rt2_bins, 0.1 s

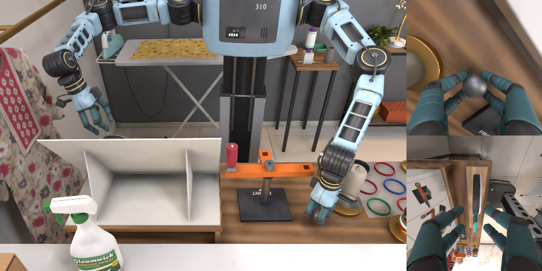R 419 -447 232, -2 33 -94, -99 -13 -2, 34, tips 19 -25 132, 19 25 131, -19 25 131, -19 -25 131. L 548 240 33, 0 0 -100, 78 -63 0, 22, tips 19 19 130, 19 -18 130, -19 -19 130, -19 20 130. Base. Camera 1148 -25 780, -78 -11 -61, -12 99 -2

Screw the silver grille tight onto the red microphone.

0 128 128 124 128 128 128 177 128 128 128 128 128 128 128 128 128 128 128 128 128 128 128 128 128 128 240 128 128 128 128 128 128 128 128 128 128 128 128 128 128 128
